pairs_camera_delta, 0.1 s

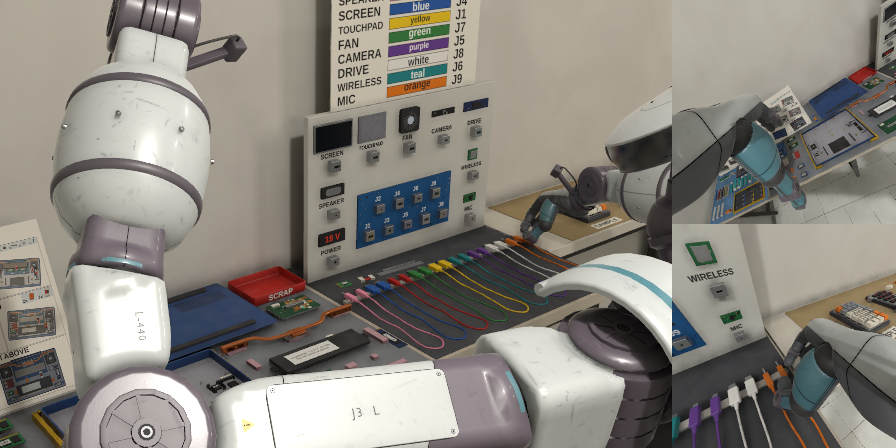R 440 30 2242, -58 75 32, 8 -33 94, 10, tips 24 37 133, 26 80 135, 8 54 93. L -247 -40 1167, -1 93 38, 63 30 -72, 119, tips 21 14 152, 30 -130 154, 6 -130 154. Base. Camera 887, 1 -93 -38

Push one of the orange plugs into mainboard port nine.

R: position x=-9 y=+11 z=+10 rotation rx=+0.1 ry=-0.1 rz=+0.0 grip=-1 thumb thumb_x=+0 thumb_y=+0 thumb_z=+0 index index_x=+0 index_y=+0 index_z=+1 middle middle_x=+0 middle_y=-1 middle_z=+0 | L: position x=+0 y=+0 z=+0 | base forward=+0 left=+0 turn_left=+0.0
